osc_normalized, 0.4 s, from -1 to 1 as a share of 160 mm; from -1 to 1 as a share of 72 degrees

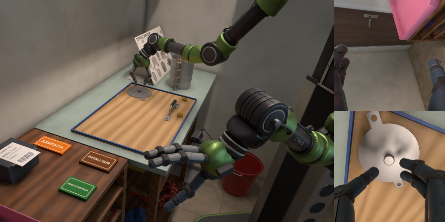R 491 -659 77, -1 0 -100, -99 11 1, 34, tips 0 -26 146, 12 25 147, -12 25 147. L 565 316 294, 92 19 -34, -33 -6 -94, 126, tips 0 75 145, 12 -74 147, -12 -74 147. Base. Camera 672 670 663, -22 -84 -49, -97 19 12

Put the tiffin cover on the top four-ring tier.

[0.001, -0.002, -0.048, 0.001, -0.003, 0.001, 0.46, 0.000, 0.000, 0.000, 0.000, 0.000, 0.000, 0.000, 0.000, 0.000, 0.000, 0.000, 0.000, 0.000, 0.000, 0.000, -1.00, 0.000, 0.000, 0.000, 0.000, 0.000, 0.000, 0.000, 0.000, 0.000, 0.000, 0.000, 0.000]
